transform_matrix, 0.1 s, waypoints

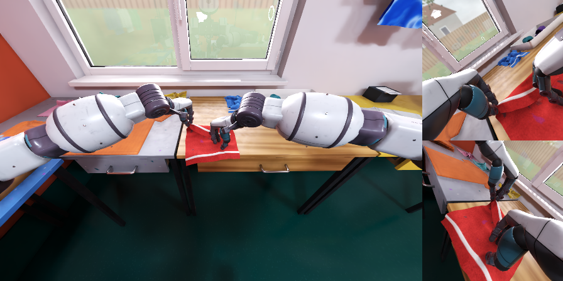R 738 -38 780, 1 2 -100, 82 57 2, 27, tips 22 34 152, 30 81 154, 5 83 154. L 833 112 833, 26 -8 -96, -92 30 -27, 0, tips 21 -49 154, 30 -67 156, 5 -61 155. Base. Head 0 42. Camera 265 0 1221, 74 0 -67, 0 -100 0
right matrix: -0.570 0.822 0.010 0.738 0.822 0.569 0.016 -0.038 0.007 0.018 -1.000 0.780; gripper: 0.027; thumb: 0.022 0.034 0.152; index: 0.030 0.081 0.154; middle: 0.005 0.083 0.154
left matrix: -0.308 -0.916 0.258 0.833 -0.951 0.299 -0.075 0.112 -0.008 -0.269 -0.963 0.833; gripper: 0.000; thumb: 0.021 -0.049 0.154; index: 0.030 -0.067 0.156; middle: 0.005 -0.061 0.155
base: 0.000 0.000 0.000
head: 0.001 0.732

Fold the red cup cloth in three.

right matrix: -0.568 0.823 0.015 0.738 0.823 0.568 0.019 -0.038 0.007 0.023 -1.000 0.779; gripper: 0.038; thumb: 0.021 0.028 0.154; index: 0.030 0.087 0.155; middle: 0.005 0.088 0.155
left matrix: -0.304 -0.920 0.248 0.848 -0.953 0.296 -0.069 0.112 -0.009 -0.257 -0.966 0.843; thumb: 0.022 -0.063 0.150; index: 0.029 -0.057 0.152; middle: 0.006 -0.057 0.153
head: -0.005 0.735
